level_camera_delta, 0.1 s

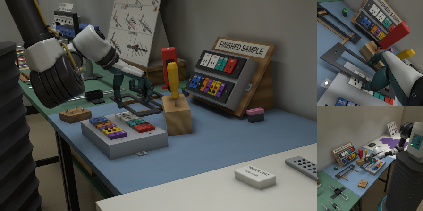R -114 368 1499, 0 100 0, 92 0 38, 60, tips 15 9 124, 23 85 125, 6 85 125, -10 42 56, -22 42 51. Base. Camera 455, -3 25 97, 99 10 0

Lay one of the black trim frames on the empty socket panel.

R502509446500499500485t501523497i499488499m499488498r500500500l500500500
